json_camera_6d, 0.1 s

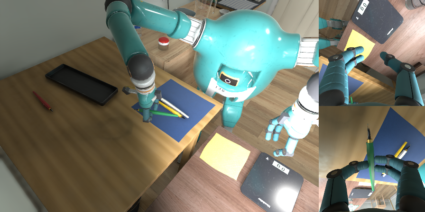R -28 25 742, 10 55 83, 21 -82 53, 10, tips 0 -14 129, 12 13 130, -12 13 130. L 349 115 610, -6 67 74, -11 73 -68, 37, tips 0 28 146, 12 -26 147, -12 -26 147. Base. Camera 622, 6 -68 -73
{"right": {"position": [-0.028, 0.025, 0.742], "rotation": [-0.972, -0.125, 0.197, 0.212, -0.824, 0.526], "gripper": 0.010, "thumb": [0.000, -0.014, 0.129], "index": [0.012, 0.013, 0.130], "middle": [-0.012, 0.013, 0.130]}, "left": {"position": [0.349, 0.115, 0.610], "rotation": [0.992, 0.124, -0.035, -0.115, 0.728, -0.676], "gripper": 0.037, "thumb": [0.000, 0.028, 0.146], "index": [0.012, -0.026, 0.147], "middle": [-0.012, -0.026, 0.147]}, "base": [0.000, 0.000, 0.000]}

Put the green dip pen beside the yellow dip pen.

{"right": {"position": [0.000, 0.003, 0.777], "rotation": [-0.857, -0.367, 0.362, 0.495, -0.784, 0.375], "gripper": 0.000, "thumb": [0.000, -0.012, 0.128], "index": [0.012, 0.011, 0.129], "middle": [-0.012, 0.011, 0.129]}, "left": {"position": [0.349, 0.115, 0.610], "rotation": [0.992, 0.123, -0.035, -0.115, 0.727, -0.677], "gripper": 0.037, "thumb": [0.000, 0.027, 0.145], "index": [0.012, -0.026, 0.147], "middle": [-0.012, -0.026, 0.147]}, "base": [0.000, 0.000, 0.000]}
